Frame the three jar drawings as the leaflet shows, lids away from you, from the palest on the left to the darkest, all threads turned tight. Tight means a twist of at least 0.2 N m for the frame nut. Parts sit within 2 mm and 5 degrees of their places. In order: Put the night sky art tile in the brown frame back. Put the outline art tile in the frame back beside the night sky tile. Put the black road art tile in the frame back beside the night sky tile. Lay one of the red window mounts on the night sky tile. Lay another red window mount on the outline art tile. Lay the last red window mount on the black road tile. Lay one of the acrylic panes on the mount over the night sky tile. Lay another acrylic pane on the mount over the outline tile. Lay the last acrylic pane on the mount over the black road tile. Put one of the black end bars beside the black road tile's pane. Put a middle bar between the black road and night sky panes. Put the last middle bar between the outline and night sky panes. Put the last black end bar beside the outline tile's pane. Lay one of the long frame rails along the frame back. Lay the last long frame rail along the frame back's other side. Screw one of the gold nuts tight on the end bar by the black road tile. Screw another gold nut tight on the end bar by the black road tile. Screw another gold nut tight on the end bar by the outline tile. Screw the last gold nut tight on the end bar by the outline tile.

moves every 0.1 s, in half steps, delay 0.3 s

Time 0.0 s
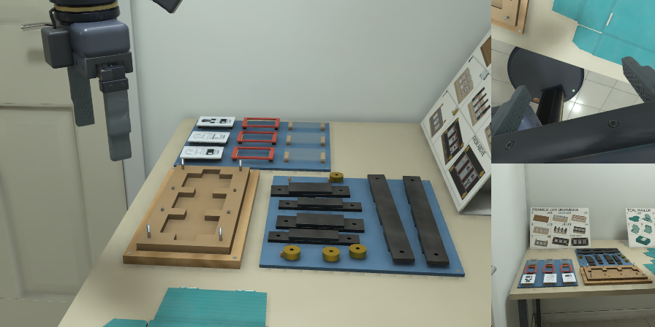C524 R460563407500600500550499413110e387473434

hold
B504500500
B515502500
B531504500
B544505500
B553506500
B557506500
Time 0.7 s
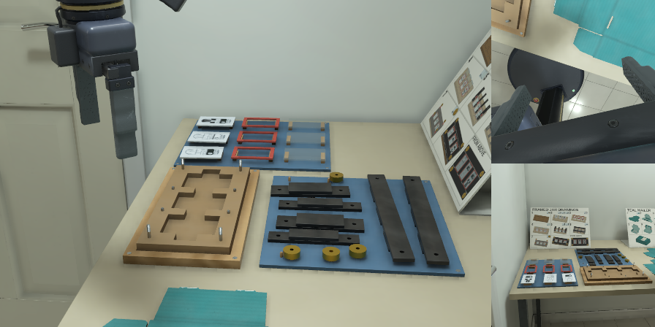C524 R463562409501600500550500413110e389473435

B556506500
R500500500 B551506500
B543505500
B532504500
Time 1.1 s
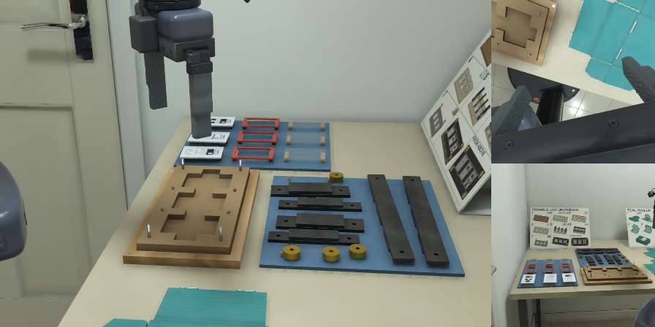C524 R485563425500600500550499413110e411473452

B517502500
hold
hold
hold
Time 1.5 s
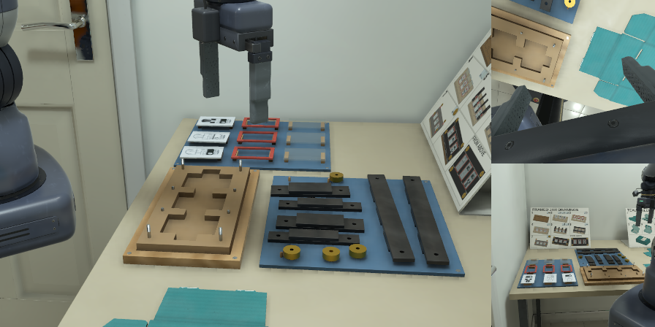C524 R497563434500600499550499413110e423473461

hold
hold
hold
R498500502500500500460
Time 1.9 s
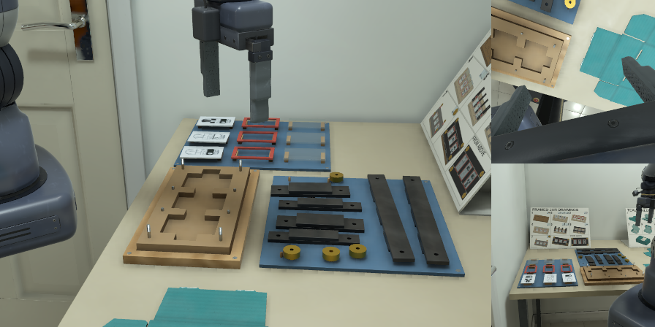C524 R496563434500600500550500413110e423473460

R498504511500502500460
R494508524500504500460
R490516545500506500466
R487526568500508500500
R484532583500510500500
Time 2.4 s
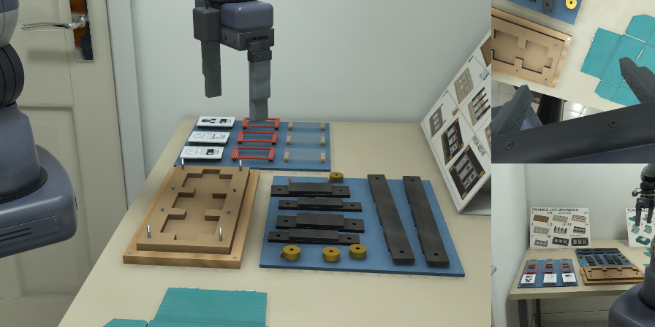C524 R496563435500600500549500413101e423473461

R482534593500512500500
R479538600500514500500
R481538600502516500500
R481538600502518500500
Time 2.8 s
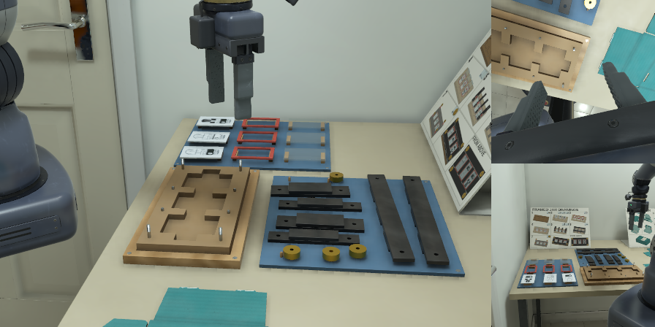C524 R494568448500600499544499410067e420472464

R481538598502518500500
R481538598500518500500
R481538598500518500500
R481538600502520502500
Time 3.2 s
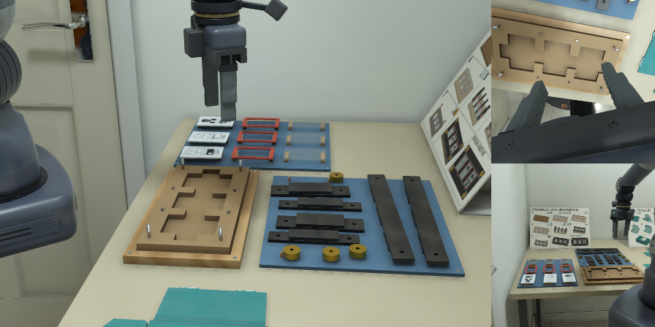C524 R490577469500600499533499406067e419472469

R481538598502520502500
R481538600502518500500
R481540600502518500500
R482542597502518500500
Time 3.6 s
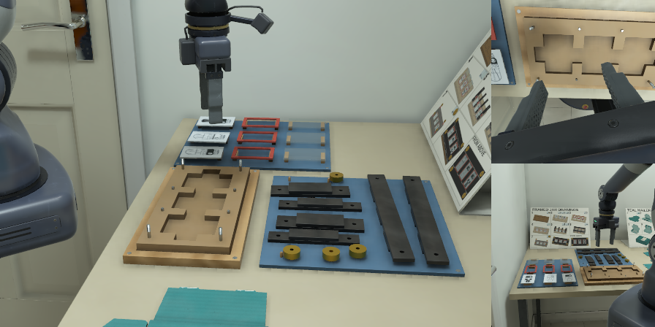C524 R485585491500600499520499402067e423473474

R482544597502516500500
R483546589502514500500
R485552580500514500500
R490552561500512500500
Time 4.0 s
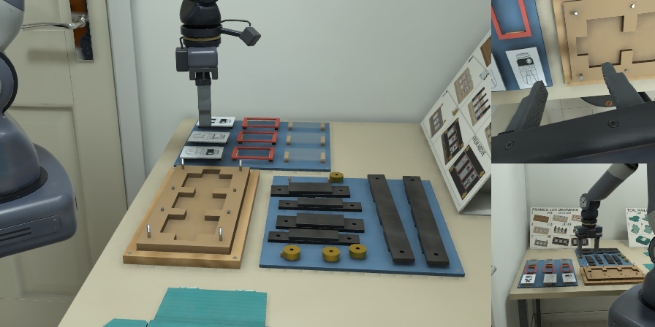C524 R481594512500600499506499400067e429476484

R492546542502508500500
R496534521502506500500
R497522507502506500500
R500512500
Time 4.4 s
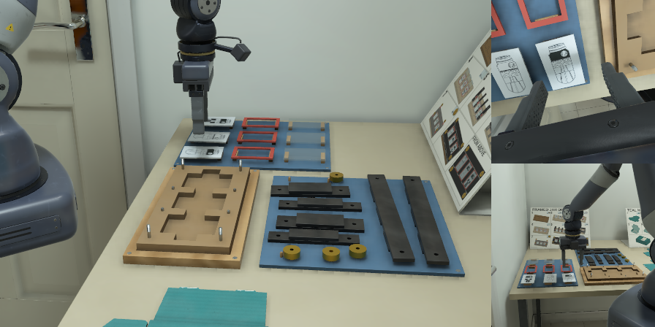C524 R478605529500600499496499400067e436482496

hold
hold
hold
hold
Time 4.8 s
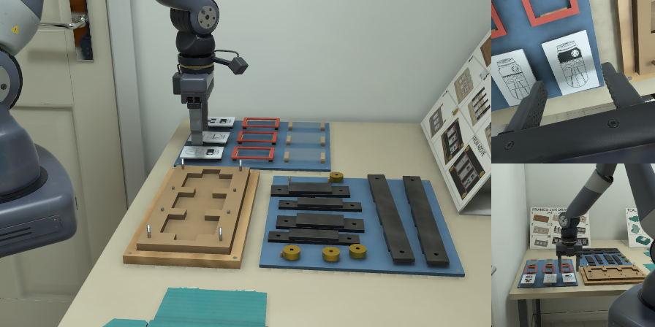C524 R477611532500600500492500400067e439484500

hold
R500498498
hold
R500498498
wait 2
R500508498
R502520498
R502532498
R502534498
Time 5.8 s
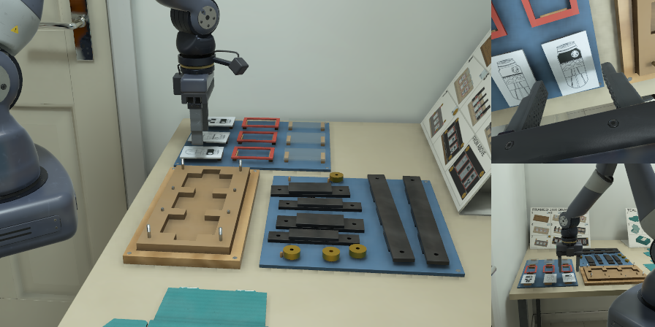C524 R477610532500600500492500400067e439485500

R500526498
R500514498
hold
hold
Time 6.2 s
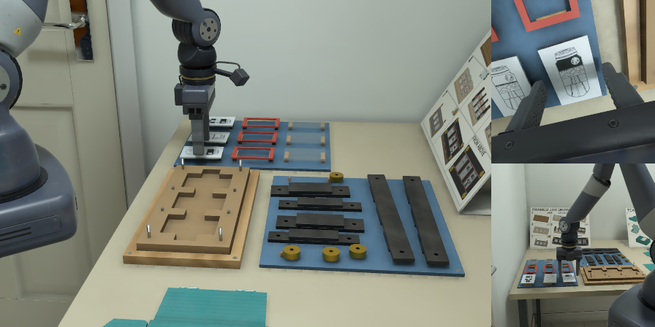C524 R478617532500600500492500400067e443488503

hold
R500500500500500500487
hold
hold
hold
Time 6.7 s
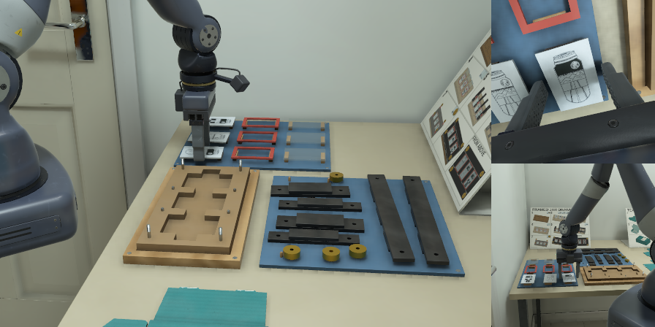C524 R478618532500600500492500400067e443488503

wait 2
R500492498
R500482498
R500464490
R500448478
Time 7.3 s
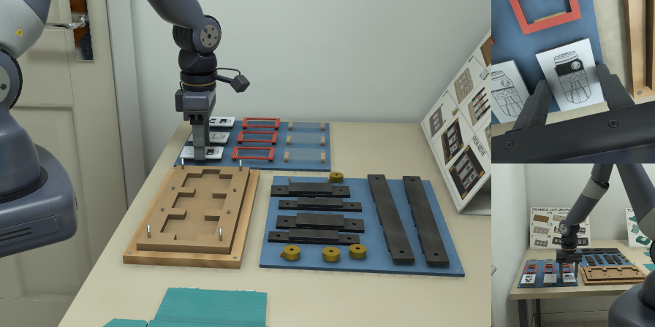C524 R478618532500600500492500400056e443488503

R499448455
R502462426500502500500
R503480404
R504492395500502500500
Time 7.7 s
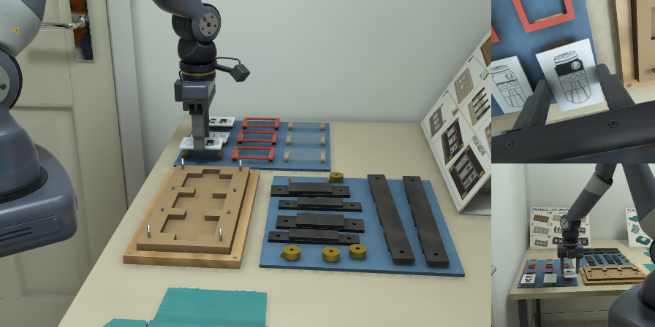C524 R478612530500600500492500400056e440485499

R503498391
R503500389
R503500393498502500500
R504500397
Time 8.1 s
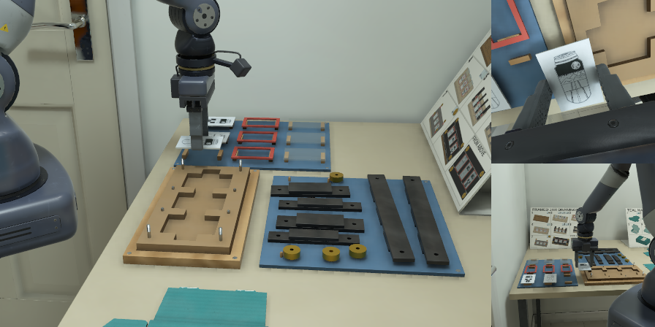C524 R479606509500600500491501400056e435478485

R504504407
R503508424500502500500
R502512447
R500514469
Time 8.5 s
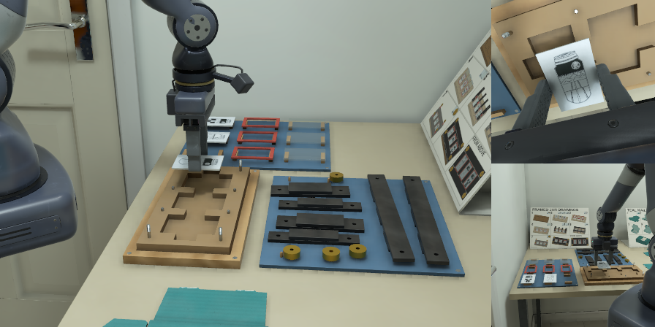C524 R479606486500600500490500401056e435477475

R501510485
R501504494
hold
hold
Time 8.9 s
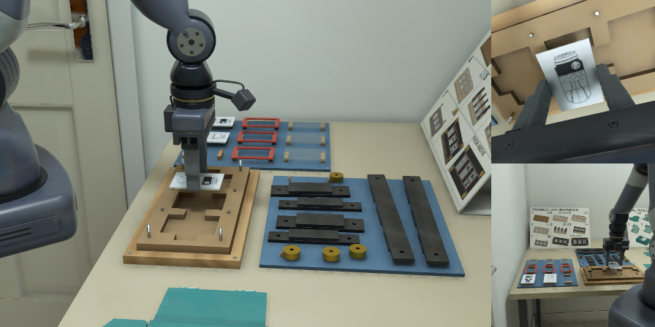C524 R480609476500600501489501401056e438478472

hold
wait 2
R498500502
hold
R500500500
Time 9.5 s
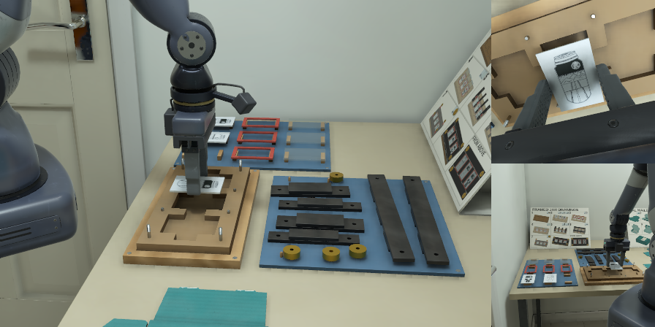C524 R480609476500600500489500401056e438478472

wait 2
R502512498
R502524498
R502530498
R500530500
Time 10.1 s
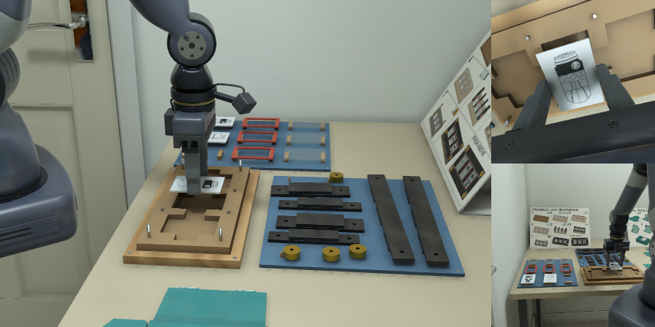C524 R480609476500600500489500401056e438478472

R500524500
R500516500
R500512498
R500508498
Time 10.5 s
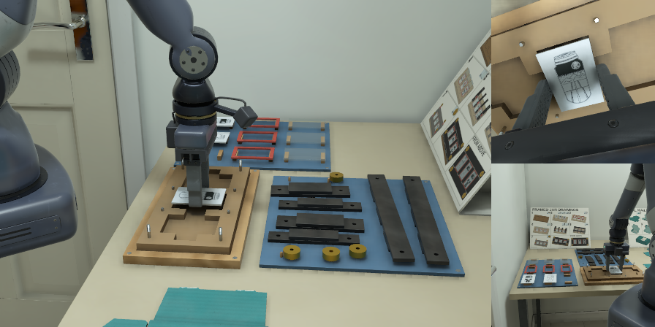C524 R480616476500600500489500401056e445482472

R500504500
R498502500
hold
hold
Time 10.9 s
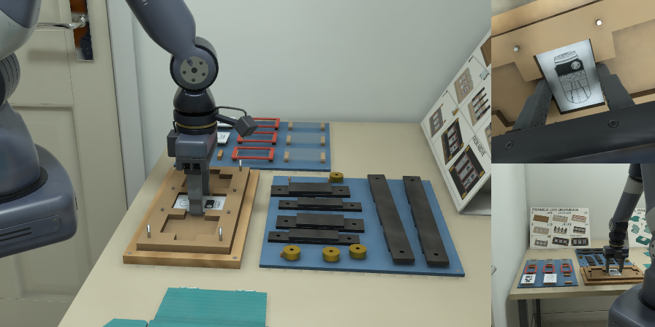C524 R481618476500600500489500401056e447483472

R500500500500500500509
hold
hold
hold
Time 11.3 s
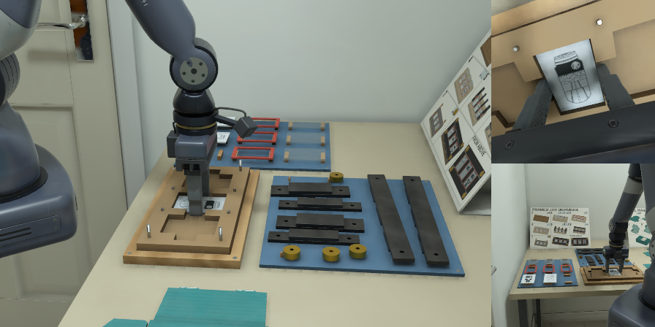C524 R480619476500600500489500401056e447483472

R500496498
R500488498
R498476502
R498458513
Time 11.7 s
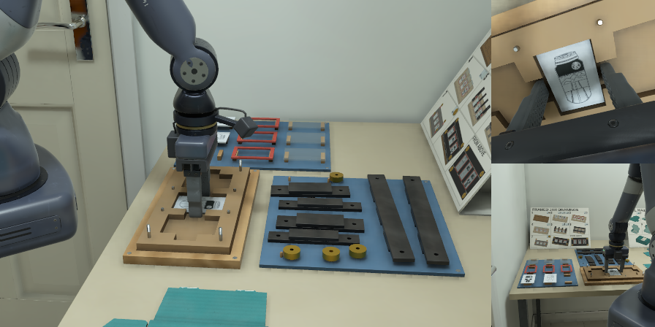C524 R481619476500600500489500401065e447483472

R499448527
R500458553
R500474582
R499488600
